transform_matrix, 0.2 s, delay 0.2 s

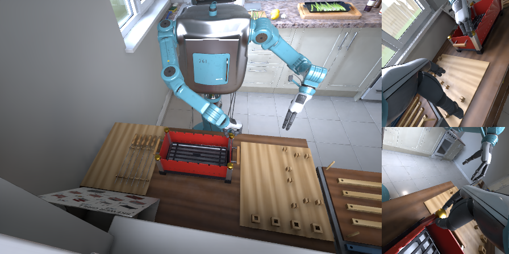R 465 138 163, -1 0 -100, -34 94 0, 15, tips 15 26 124, 15 67 125, 7 44 74. L 382 401 218, 0 0 -100, -91 42 0, 96, tips 15 13 123, 21 -104 125, 4 -106 125. Base. Camera 1058 88 921, -63 -16 -76, -16 98 -8
right matrix: -0.939 -0.343 -0.005 0.465 -0.343 0.939 -0.004 0.138 0.006 -0.002 -1.000 0.163; gripper: 0.015; thumb: 0.015 0.026 0.124; index: 0.015 0.067 0.125; middle: 0.007 0.044 0.074
left matrix: -0.418 -0.908 0.001 0.382 -0.908 0.418 0.001 0.401 -0.001 -0.001 -1.000 0.218; gripper: 0.096; thumb: 0.015 0.013 0.123; index: 0.021 -0.104 0.125; middle: 0.004 -0.106 0.125
base: 0.000 0.000 0.000

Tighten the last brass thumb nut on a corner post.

right matrix: -0.939 -0.343 -0.005 0.465 -0.343 0.939 -0.004 0.138 0.007 -0.002 -1.000 0.163; gripper: 0.000; thumb: 0.018 0.054 0.114; index: 0.020 0.039 0.115; middle: 0.007 0.044 0.072
left index: 0.022 -0.106 0.124
